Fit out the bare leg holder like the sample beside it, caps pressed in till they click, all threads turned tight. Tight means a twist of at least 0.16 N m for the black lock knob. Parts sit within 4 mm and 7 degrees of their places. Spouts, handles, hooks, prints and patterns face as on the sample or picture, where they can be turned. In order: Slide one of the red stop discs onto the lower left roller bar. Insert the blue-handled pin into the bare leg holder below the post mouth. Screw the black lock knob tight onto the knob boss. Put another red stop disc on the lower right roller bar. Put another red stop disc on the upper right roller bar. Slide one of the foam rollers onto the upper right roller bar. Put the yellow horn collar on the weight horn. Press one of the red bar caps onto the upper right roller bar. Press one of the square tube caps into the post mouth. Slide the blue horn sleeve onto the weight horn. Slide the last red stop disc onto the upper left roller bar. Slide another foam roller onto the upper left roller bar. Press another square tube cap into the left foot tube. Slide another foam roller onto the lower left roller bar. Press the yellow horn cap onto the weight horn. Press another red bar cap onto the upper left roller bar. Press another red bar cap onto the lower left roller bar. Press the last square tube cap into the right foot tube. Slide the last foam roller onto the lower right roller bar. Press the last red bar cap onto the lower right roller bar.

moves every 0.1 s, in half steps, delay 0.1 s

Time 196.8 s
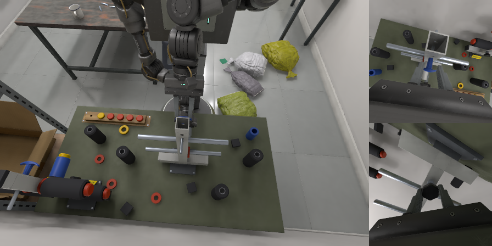C563 R501687327493501400576564495038e456679430 L501619321497587451400500506032e557532360

R500502496
R499502491
R498500488498500499500
R499500487
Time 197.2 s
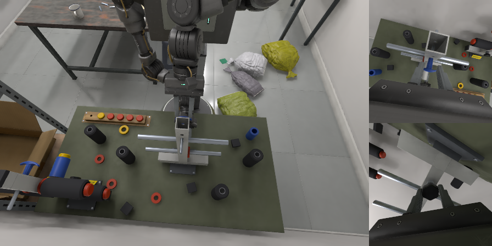C563 R501687326493500400576564495038e457679429 L501619321497587451400500506032e557532360

R500500485
R499500487
R498500488
hold
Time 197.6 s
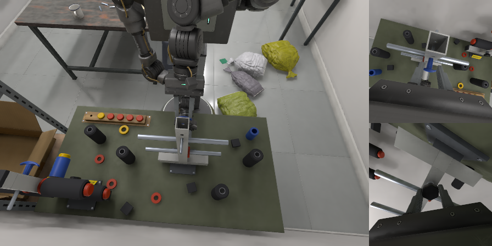C563 R501688323493500400577564494038e457678427 L501619321497587451400500506032e557532360

hold
hold
R500500496
R499500491
hold
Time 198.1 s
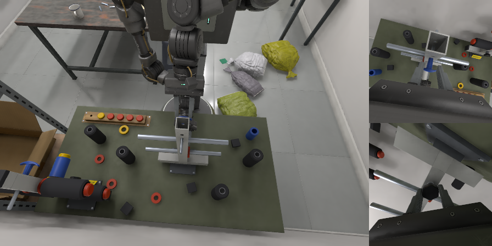C563 R501688322493500400577564494038e457678427 L501619321497587451400500506032e557532360

hold
hold
R499500497499500476500
R500500496496500446500
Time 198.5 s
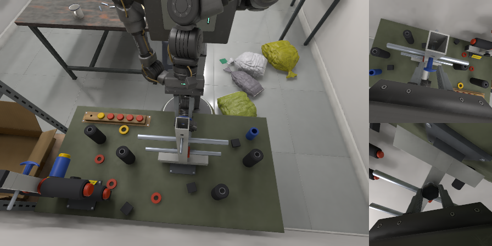C563 R501687321493500400577564494038e457678426 L501619321497587451400500506032e557532360

R500500496494500418500
R500500496492500402500e505500509
R500500496492500393500e498498495
R500500496490500390500e497500497
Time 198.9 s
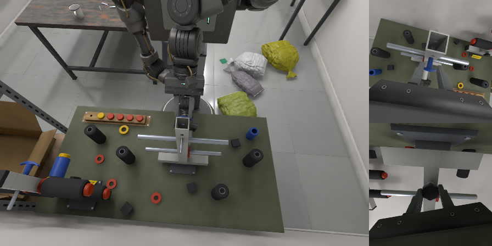C563 R501687321493500400598519493038e459678429 L501619321497587451400500506032e557532360

R500500496490500390500e499500497
R500500496490500392500e498500495
R500500496490500390500e499498497
R500500496491500389500e499498497
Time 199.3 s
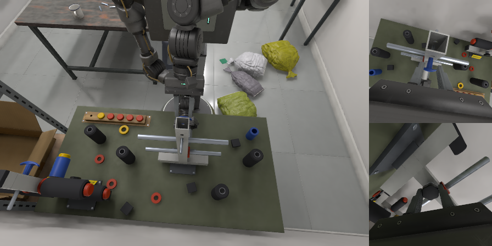C563 R501687321493500400585447494038e459678429 L501619321497587451400500506032e557532360

R500500496490500390500e503500499
R500500496490500390500e501500498
R500500496490500390500e499500493
R500500496490500390500e500498496
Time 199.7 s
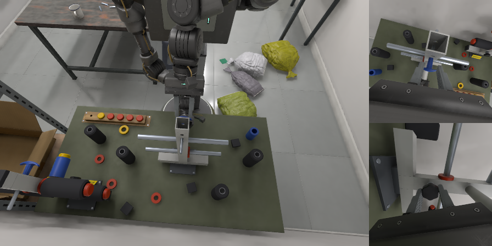C563 R501687321493500400524403498038e459678429 L501619321497587451400500506032e557532360

R500500496490500390500e501500498
R500500496490502390500e503500499
R500500496490502390500e502500496
R500500496491500395500e504498500
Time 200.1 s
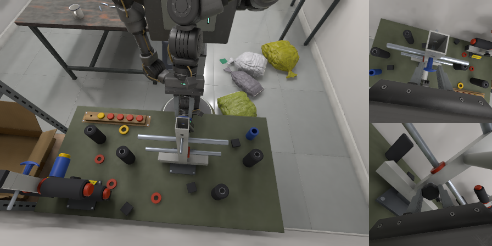C563 R501687321493500400451413503038e459678429 L501619321497587451400500506032e557532360

R500500496492500408500e504498500
R500502496495502427500e503498497
R500502496498502458500
R500502496499500482500
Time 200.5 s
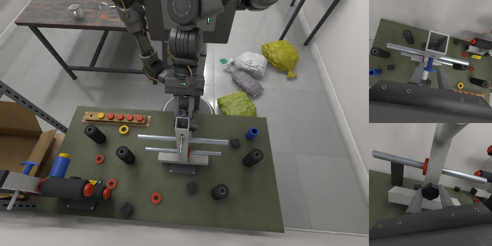C563 R501687321493500400409460506038e459678429 L501619321497587451400500506032e557532360

hold
L501500498
hold
R500502496500502500517
hold
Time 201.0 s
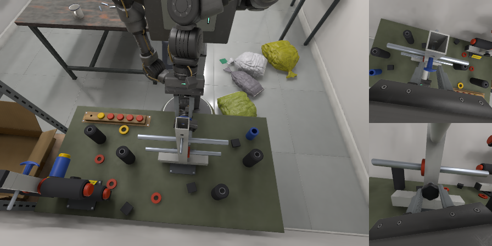C563 R501687321493500400406467506038e459678429 L501619321497587451400500506032e557532360

hold
R501498498500500500500
R501498503500500515500
R501498503503500540500
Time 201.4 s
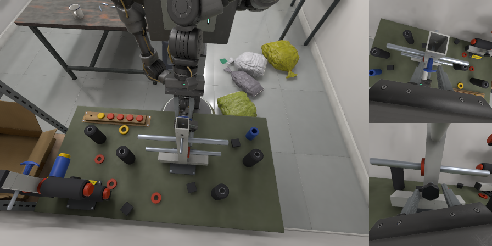C563 R501688320493500400406467507055e459678429 L501619321497587451400500506032e557532360

R499500502506500569500
R498500499509500594500e482498471
R500502500509500611500
R500500500509500616500e482494465
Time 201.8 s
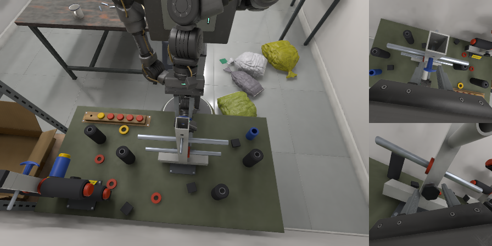C563 R501687321493500400429430505055e457678426 L501619321497587451400500506032e557532360

R499500502510500614500
R500498500509500616500
R500500500509500616500
R500500500509500616500e497498492
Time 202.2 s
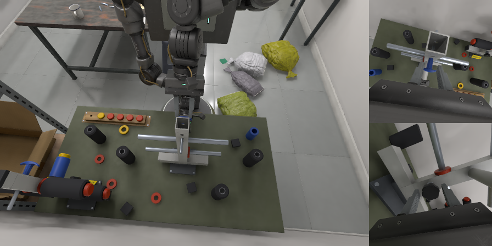C563 R501687321493500400501400500055e454677420 L501619321497587451400500506032e557532360

R500500500510500614500e499500502
R499500502509500616500e501502507
R501498503509500616500
R500498500509500616500e500500500
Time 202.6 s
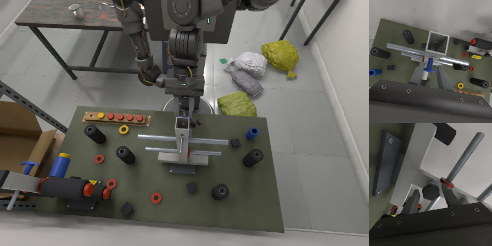C563 R501688321493500400573432495055e454677419 L501619321497587451400500506032e557532360

R501500498509500616500e502500501
R500502500509500616500e501502503
R501500503509500616500e501502503
R499498502510500614500
